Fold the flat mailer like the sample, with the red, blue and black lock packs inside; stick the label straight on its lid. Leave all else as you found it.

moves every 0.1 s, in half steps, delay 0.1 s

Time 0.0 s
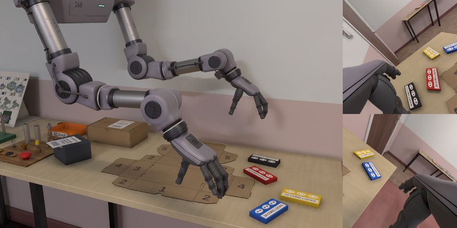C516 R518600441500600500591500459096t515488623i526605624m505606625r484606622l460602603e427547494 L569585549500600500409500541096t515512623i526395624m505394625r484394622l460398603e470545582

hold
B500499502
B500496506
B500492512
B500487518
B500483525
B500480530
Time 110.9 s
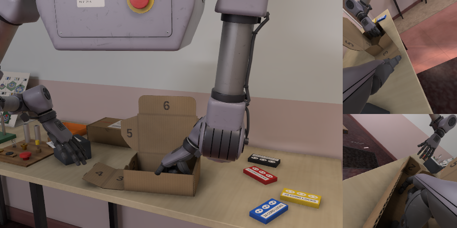C516 R500631500500600500402500520039t511510616i524584618m505543574r489540566l473538560e527562422 L396617524473596506406472519029t558397574i530358598m505348603r480356598l456378586e374544455

Rt501501502i500503502 Lt500500501
R500522496t502501502 L500510500t501501500
L503530498499500498500t503501500l500499499
Rt503501502 L504544495500498496500
Rt503501502 L504548495499498494500l500498498
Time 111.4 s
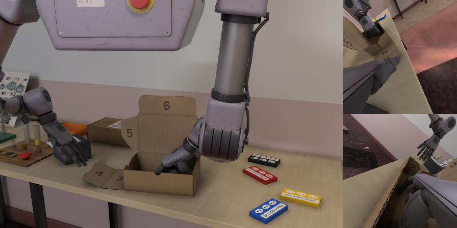C516 R500631500500600500402500520039t512509617i524583618m505543574r489540566l473538560e527562423 L397621523474596505405474519029t555396574i530357597m505347602r480355598l456378586e377546455

Rt504501501 L513540495499500494500l500498498
Rt504501501 L530524492499500494500t501500500
L541512488498500492500
L546508488500500491500t499500500
R500524491t503501501 L549508489500500491500t497499500
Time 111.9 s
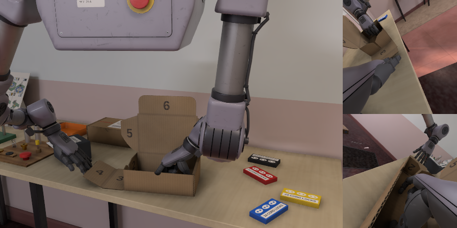C516 R500631500500600500402500520040t514509617i524585618m505543574r489540566l473538560e527562423 L403628522480598504404479518029t557397574i530357597m505347602r480355598l455377584e382549456

Ri500501501 L549506489499500494500t496499500
Rt503501501 L544504489497500495500t499499500
Ri500500501 L541502488
L538498490500500496500
Ri500499501 L535492489
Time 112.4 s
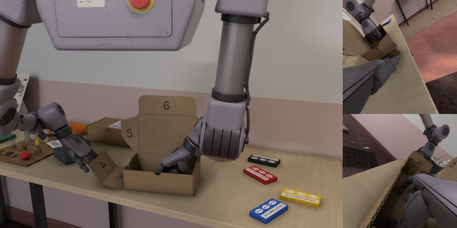C516 R500631501500600500402500519040t515509617i524585618m505543574r489540566l473538560e527562423 L417630519485599503403485519028t555396574i530357597m505349604r480355598l455377584e388553453

L529486490m500497497
Ri500499501 L526480492
Ri500498501 L522474494m500496496
L522472494499500498500
L521470493499500494500m500497496
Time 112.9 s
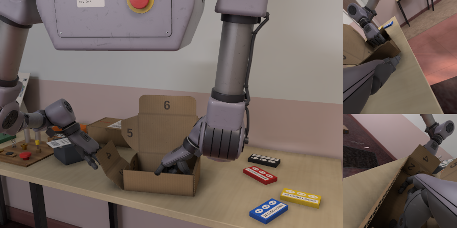C516 R500631501500600500402500519040t515509617i524585618m505543574r489540566l473538560e527562423 L424625518487599503403486519029t555396574i530357597m505347603r480355598l455377584e390554451

Ri500497501 L519470494498500492500
L517464493497500490500m500495494
R500526488 L518454495499500489500m500497496
Ri500497501 L517450493498500488500m500497496
Ri500496501 L519452494497500486500
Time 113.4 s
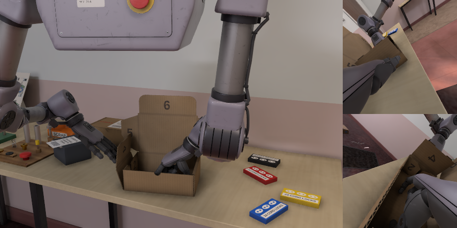C516 R500631501500600500402500519040t515509617i524585618m505543574r489540566l473538560e527562423 L429616517493600502402493519029t555396574i530357597m505346602r480355598l455376584e388553450

L516464496497500490500m500499498
hold
L501498497499500498500m499500500
Ri500495501
hold
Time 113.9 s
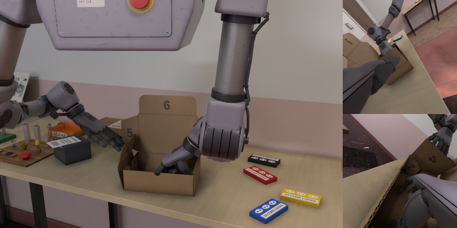C516 R500631501500600500402500519040t515509617i524585618m505543574r489540566l473538560e527562423 L433608516500600500402500519029t555396574i530357597m505346600r480355598l455376584e387553450

Lm500500501
Ri499495501
L497502495
Ri499494500
Lm500500499
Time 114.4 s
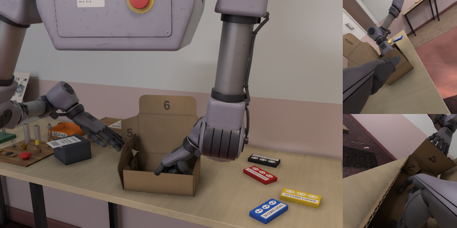C516 R500631501500600500402500519040t515509617i524585618m505543574r489540566l473538560e527562423 L432608516500600500402500519029t555396574i530357597m505346602r480355598l455376584e386553450

hold
Ri499494501
Rt502502501
Lt501500500m500498497
Lt511508505i499504506m500500499
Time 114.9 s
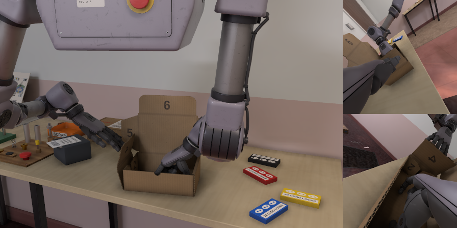C516 R500631501500600500402500520040t515508617i524583618m505543574r489540566l473538560e527562423 L432608516500600500402500519028t556396574i530357597m505349605r480355598l455376584e386553450

Lt522532520i498512513m500507506r501506506l500501501
Lt513561538i497528522m500522514r502516514l502507508
Rt502503501 Lt480583544i497527519m500536515r502523517l503514514
Lt441583529m500534510r503530516l504516514
Lt450551512i499510504m500519503l502510509
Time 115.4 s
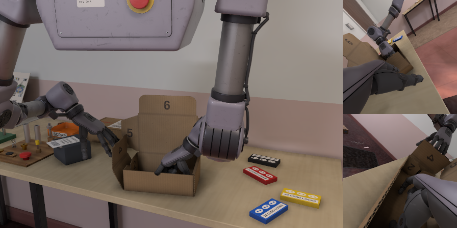C516 R500631501500600500402500520040t515508617i524584618m505543574r489540566l473538560e527562423 L432608516500600500402500519081t548484625i526389622m505387625r483382617l458390598e386553450

Lt469525499m500506501r501513505
Lt488511497m500502500l500502501
L502500499499500498500t494501499i500501500m500502500r500503501l501505503
Rt502504501 L511492503499500489500t497495500i500503500m500505500r500505500l502507504
L521486509497500479500t499491501i500505500m500508500r501508500l502508505
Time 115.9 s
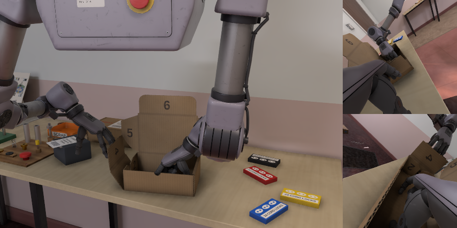C516 R500631501500600500402500520040t515508617i524584618m505543574r489540566l473538560e527562423 L433608516503600500402503519092t515507624i525402627m505396625r484396622l460399603e387553450

L528494505494502473500t500490500i500505499m500510500r501510500l502508504
L530506497493500472500t500489500i500502498m500510500r501510500
L529514490493500472500t500490500i500501498m500510500r501510500l501505502
Rt501504501 L528514489494500473500t500496500i500503499m500510500r501510500l501506502
L529512490495500475500t500496500i499507500m500505500r500504500l502508502
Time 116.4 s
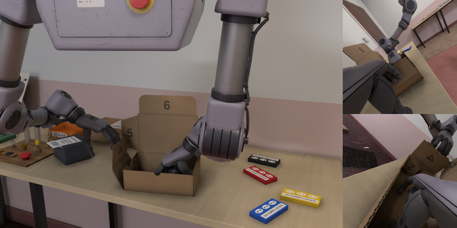C516 R500631501500600500402500520040t515508617i524584618m505543574r489540566l473538560e527562423 L441608517526596495405527519067t515492625i525408626m505412625r485411622l462408608e391554452

L529514490496500477500t500500499i500499500m500499500r500503500
Rt501505501 L530516492497500479500t500488499i500503500m500502499r500502500l501504500
L532516491496500481500t501474497i499510500m500507499
L532514491496500484500t502465492i499518498m500511498l500501500
L532514491497500486500t500510501i500501500m500499501
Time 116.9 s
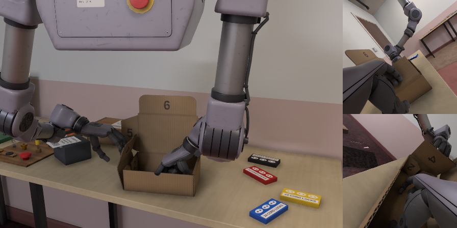C516 R500631501500600500402500520040t515509617i524584618m505543574r489540566l473538560e527562423 L451612515546588491414547517029t516466621i523423625m505422624r486417622l464416609e400558453

L534514490498500488500
L535512489498500488500
L535510489499500489500i500495500m500498500
L537510488498500492500i501493500
Rt502506501 L537510488i501493500m500498500
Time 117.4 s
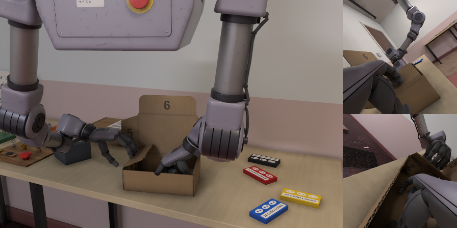C516 R500631501500600500402500520040t515508617i524583618m505543574r489540566l473538560e527562423 L461614513556582489420557516056t515489625i524418626m505419625r486417622l464416609e407559454

L532506491i500498500
L526504492i500501500m500498501
Ri499496500 L518504492
Rt501506500 L510504494
L502502496500500500500
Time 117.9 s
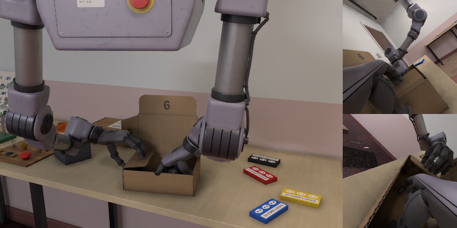C516 R500631501500600500402500520040t515509617i524584618m505543574r489540566l473538560e527562423 L467614512556582489420557516058t515489625i524417626m505416625r486417622l464416609e410560453

Rt501506501
hold
Ri499494501 L498504497499500503500t500499500i500502500m500502500r500502500l500502500
L501508497502500512500t500495500i500505500m500506500r500505500l501505500
L502514496504500523500t500492500i499508500m500509500r501508500l502508500
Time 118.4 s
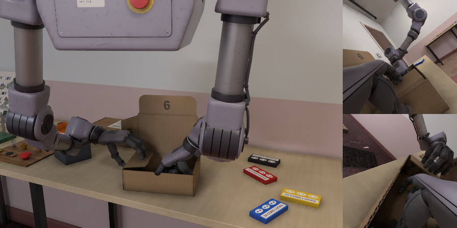C516 R500631501500600500402500520040t515509616i524584618m505543574r489540566l473538560e527562423 L467615512554584490418555516055t515488625i524418626m505416626r486419622l465419609e410560452

L502518496504500528500t500490500i500499500m500500499r501510500l502510500
L500518496505500529500t500494499i500503499m500501499r500502500l500502500
L500520496506500527500t500497499
L500522496506500527500t500496499i500506500m500504500r500502499l500499500
L501522497504500528500m500504500l500502500
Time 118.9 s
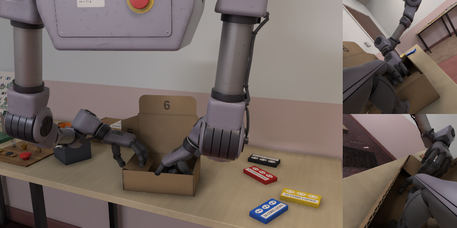C516 R500631501500600500402500520040t515509616i524584618m505543574r489540566l473538560e527562423 L466619512534594494408534518044t515480624i523422625m505419625r487424622l466424609e411561450

Ri499494501 L501522497504500528500t500496500i500504500m500504500r500501500l501503500
L498522497505500525500t500496500i500504500m500503500r500501500l501503500
L498522497505500520500i500504500m500503500l501503500
Rt501507501 L500520496503500517500t500496500i500504500m500503500l501503500
L501518497503500514500t500496499i500505499m500503500l501503500
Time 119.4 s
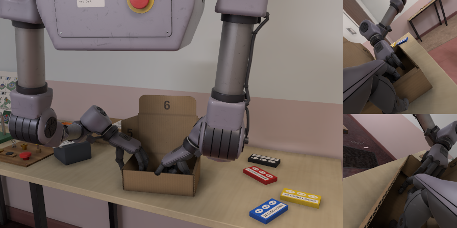C516 R500631501500600500402500520040t515509616i524584618m505543574r489540566l473538560e527562423 L466625512511599498402511519033t515475624i523427625m505426625r487427621l467429609e415562448

L499512498t501495499i500505499m500503500r500501500
Lt501494499i500505500m500503500l500502500
Lt501493499i500504500l500502500
L500502496t500492498i500505499m500503499r500501500
Lt500490498i500506499m500503500l500502500
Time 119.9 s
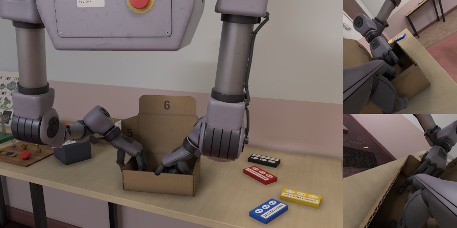C516 R500631501500600500402500520040t515509617i524584618m505543574r489540566l473538560e527562423 L466627512507600499402507519025t515471623i522432625m505430625r487428621l468433609e415562448

Ri499493501 Lt501490498m500503500r500501500
L501502497498500501500t501488497i500505499m500502500r500502500
L501502497499500503500t502488497i500505499l500501500
L498502497t502486496i499508498m500503499r500502500l501502500
Ri499494501 L498502497501500502500t502485496m500504499r500502500
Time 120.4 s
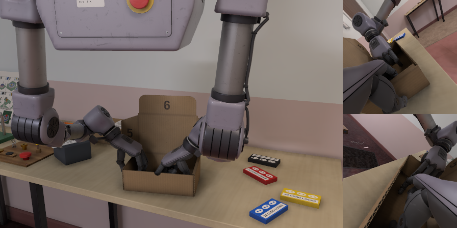C516 R500631501500600500402500520040t515509617i524583618m505543574r489540566l473538560e527562423 L465627512506600499402506519020t515469623i522434625m505433625r487430621l468435609e415562448

L496502498t502485496i499509498m500504499l500502500
L496502498t502485496i499510498m500505499r500502500
Rt502508501 L495502498t502484494i499511497r500502500l500502500
L494502497t502483494i499512496m500506498r500502500
L494502497t502483494i499513496m500507498r500502500l500502500
